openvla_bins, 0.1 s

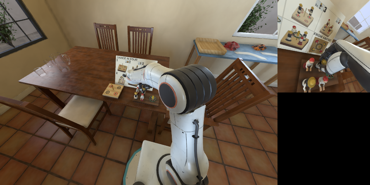R 47 -29 868, 6 64 77, 64 -61 46, 13, tips 21 47 177, 34 80 179, 9 82 179, -14 57 94, -30 55 85. Camera 1487, 0 -65 -76

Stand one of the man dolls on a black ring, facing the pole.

128 126 126 128 128 128 18 128 128 128 128 128 128 128 128 128 129 129 126 128 128 127
